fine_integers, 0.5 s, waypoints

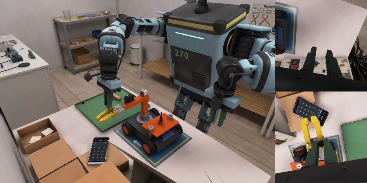R 603 -33 1048, 13 0 -99, 0 -100 0, 13. L 364 335 1048, 0 0 -100, 1 100 0, 23. Base. Camera 945 579 1517, -55 -66 -51, -76 65 -2
60288,-3285,104790,-31325,42,-2033,1283,36371,33549,104844,-157,-31408,-36,2324,0,0,0

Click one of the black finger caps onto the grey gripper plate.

60175,-3137,103794,-31325,38,-2035,0,36382,33533,104825,-158,-31407,-39,2324,-5,11,4
